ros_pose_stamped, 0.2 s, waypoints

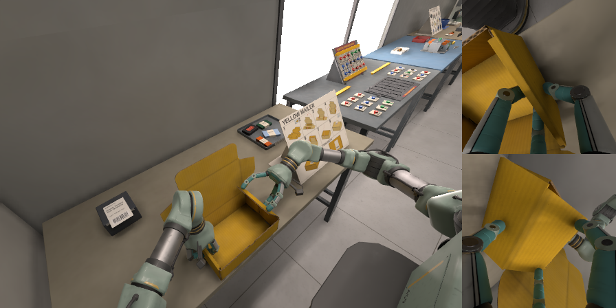R 514 -71 111, 5 90 -43, 2 43 90, 123, tips 0 -68 147, 61 36 146, -60 34 147. L 532 163 40, -5 -4 -100, -1 100 -4, 3, tips 0 15 144, 5 -4 142, -5 -5 141. Base. Camera 215 281 703, 60 -48 -64, -67 -74 -6
right_pose: {position: {x: 0.5145, y: -0.0705, z: 0.1113}, orientation: {x: 0.021, y: 0.844, z: 0.535, w: 0.014}}
right_gripper: {position: 0.1230}
right_thumb: {thumb_x: 0.0000, thumb_y: -0.0684, thumb_z: 0.1468}
right_index: {index_x: 0.0614, index_y: 0.0356, index_z: 0.1462}
right_middle: {middle_x: -0.0601, middle_y: 0.0341, middle_z: 0.1466}
left_pose: {position: {x: 0.5318, y: 0.1628, z: 0.0403}, orientation: {x: 0.006, y: -0.999, z: 0.021, w: 0.024}}
left_gripper: {position: 0.0026}
left_thumb: {thumb_x: 0.0000, thumb_y: 0.0147, thumb_z: 0.1436}
left_index: {index_x: 0.0051, index_y: -0.0042, index_z: 0.1419}
left_middle: {middle_x: -0.0045, middle_y: -0.0048, middle_z: 0.1413}
base: {forward: 0.0000, left: 0.0000, turn_left: 0.000}

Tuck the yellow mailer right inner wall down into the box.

right_pose: {position: {x: 0.5191, y: -0.0504, z: 0.0973}, orientation: {x: 0.022, y: 0.924, z: 0.381, w: 0.009}}
right_gripper: {position: 0.0989}
right_thumb: {thumb_x: 0.0000, thumb_y: -0.0555, thumb_z: 0.1472}
right_index: {index_x: 0.0460, index_y: 0.0265, index_z: 0.1480}
right_middle: {middle_x: -0.0455, middle_y: 0.0262, middle_z: 0.1476}
left_pose: {position: {x: 0.5318, y: 0.1628, z: 0.0323}, orientation: {x: 0.005, y: -0.999, z: 0.021, w: 0.027}}
left_gripper: {position: 0.0225}
left_thumb: {thumb_x: 0.0000, thumb_y: -0.0090, thumb_z: 0.1286}
left_index: {index_x: -0.0219, index_y: 0.0125, index_z: 0.1172}
left_middle: {middle_x: 0.0212, middle_y: 0.0122, middle_z: 0.1179}
base: {forward: -0.0001, left: -0.0003, turn_left: 0.000}
